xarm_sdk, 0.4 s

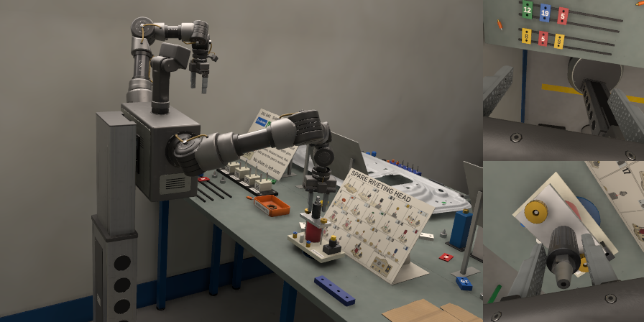R 542 -339 167, 0 0 -100, 92 -40 0, 42. L 389 420 461, 0 0 -100, 0 -100 0, 110. Base. Camera -649 -1840 961, 47 82 -32, 88 -47 7
right.set_servo_cartesian([542.2, -338.6, 167.0, 180.0, 0.0, 66.5])
right.set_gripper_position(321)
left.set_servo_cartesian([389.0, 419.5, 461.3, 179.9, -0.1, 0.0])
left.set_gripper_position(850)
base.move(0.0, 0.0, 0.0)

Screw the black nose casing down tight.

right.set_servo_cartesian([541.8, -339.4, 166.8, 180.0, 0.0, 118.2])
right.set_gripper_position(190)
left.set_servo_cartesian([389.1, 419.5, 461.5, 179.9, -0.1, 0.0])
